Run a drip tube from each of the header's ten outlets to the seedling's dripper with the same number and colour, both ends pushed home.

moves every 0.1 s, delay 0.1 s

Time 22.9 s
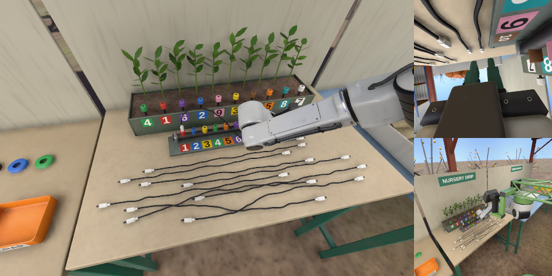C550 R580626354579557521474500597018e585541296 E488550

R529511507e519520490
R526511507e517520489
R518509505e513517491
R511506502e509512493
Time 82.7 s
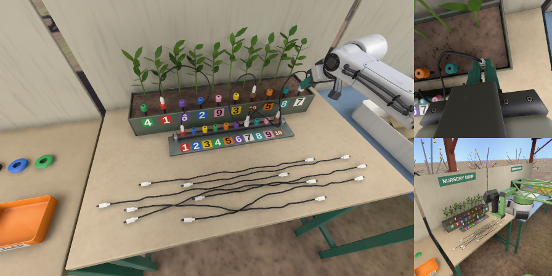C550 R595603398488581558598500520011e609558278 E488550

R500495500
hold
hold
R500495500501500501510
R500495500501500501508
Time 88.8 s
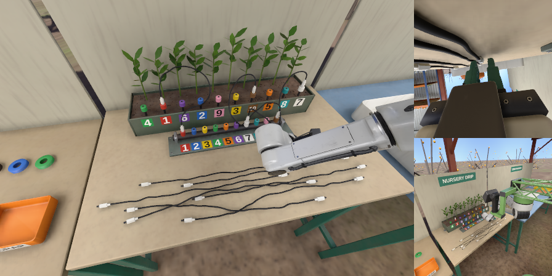C550 R591634334581557515482500598019e597543290 E488550

R500503499
hold
hold
R500500500500500500481
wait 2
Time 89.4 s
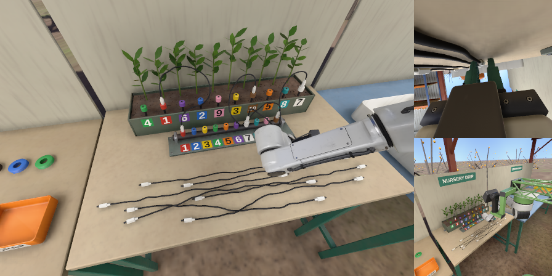C550 R591635334581557515482500598016e597544290 E488550

hold
hold
hold
R500498499
R500493499500500501500
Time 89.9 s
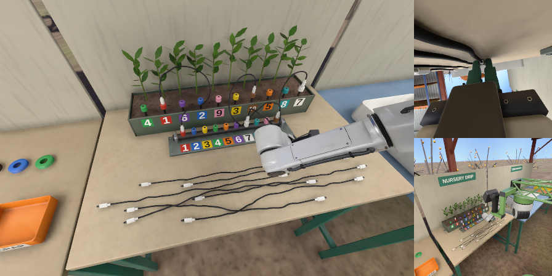C550 R591635334581557515482500598011e597543290 E488550

R499485500502502503500
R497478501504504505500
R495475501505507508500
R493473501507510511500
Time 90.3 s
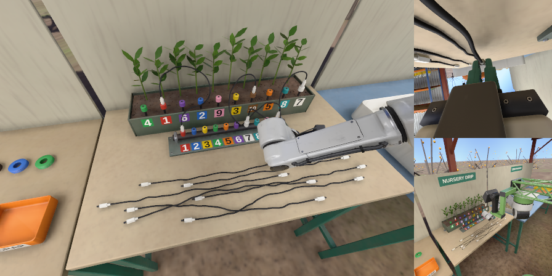C550 R590627334577562513487494599011e601538288 E488550

R491474501509511513500
R491474501509511513500
R491474501509512513500e515483489
R490473502509512514500
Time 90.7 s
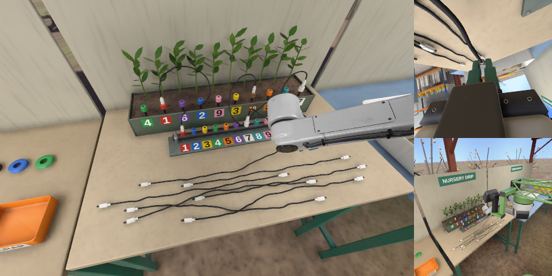C550 R586614335564576510509479597011e608531283 E488550

R490474502509512514500
R490475503509512514500
R488477504509512514500
R484480504509511514500
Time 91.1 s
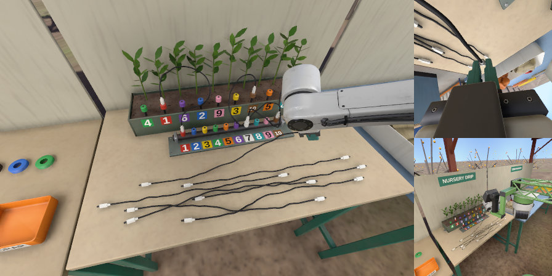C550 R581605336551585511528472592011e615528278 E488550

R480484505509511513500
R476488506509512513500e502502498
R474491507509512514500e501504499
R474491508510511514500
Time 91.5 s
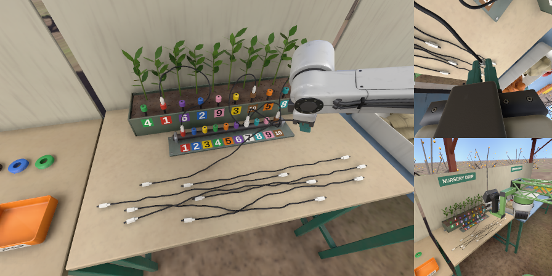C550 R572599338536592515549468581011e616528276 E488550

R474491508510511514500
R473491508509512514500
R474492508509512514500
R475494509509511514500
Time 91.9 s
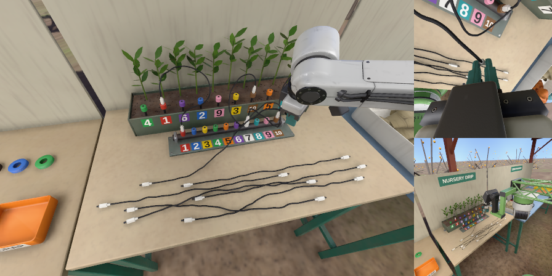C550 R561596342520595523568469567011e617533276 E488550

R479500511510511513500
R484509514510511513500
R488517517510511514500e503528494
R492523520509512514500e502532493
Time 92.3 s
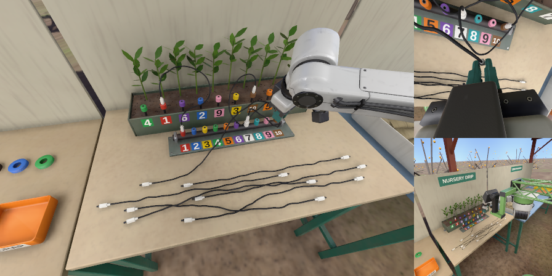C550 R553599347506594534583476550011e618542275 E488550

R494526521509512514500e501536491
R494527520510511514500e499539490
R494525520510511513500
R494523521509511513500
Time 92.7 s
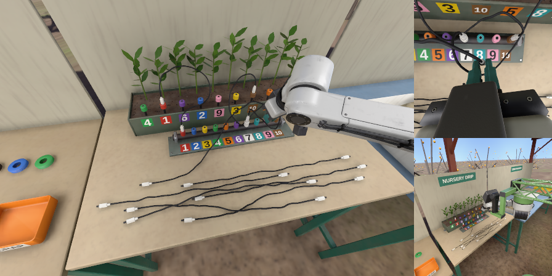C550 R551610356495589546594488533011e617557271 E488550

R495519523508509511500
R495513523507507509500
R495507520505505506500
R497503515503503503500
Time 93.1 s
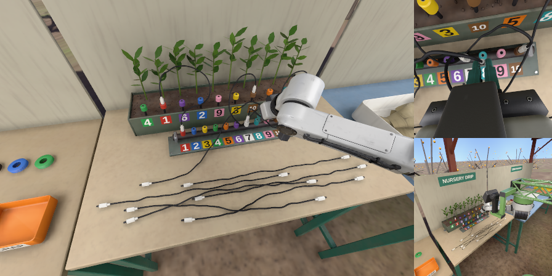C550 R549616365489583555598499522011e613568270 E488550

R498501509501502502500
hold
hold
R500499500
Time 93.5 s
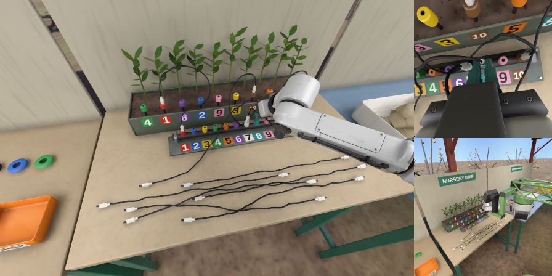C550 R548616368488582556598500520011e611569271 E488550

hold
hold
hold
hold
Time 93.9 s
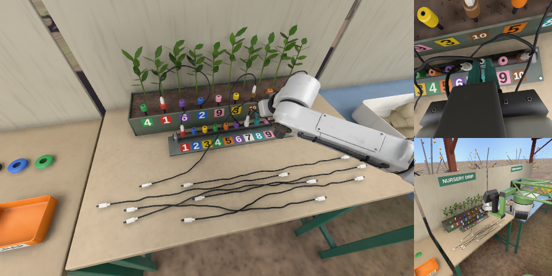C550 R548616368488582556598500520011e611569271 E488550

R500502499502500500500e502500498
R500505499e502503496
R500507500
R500508500
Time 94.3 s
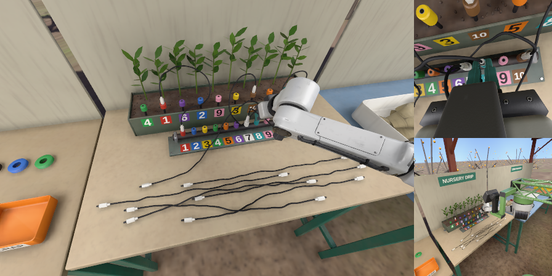C550 R548618368488581557598500520011e612570270 E488550

R500508499
R500510499499500500500
R500515499497500500500
R500520499496500499500
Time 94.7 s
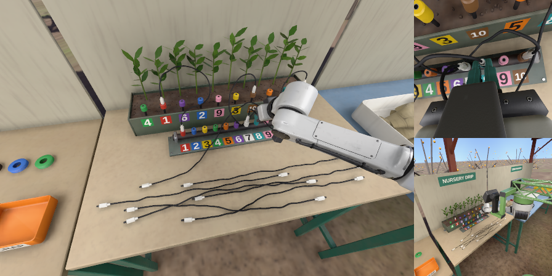C550 R548620368488581558598500520011e611572270 E488550

R500523499495500499500
R500525499
R500523499495500499500
hold
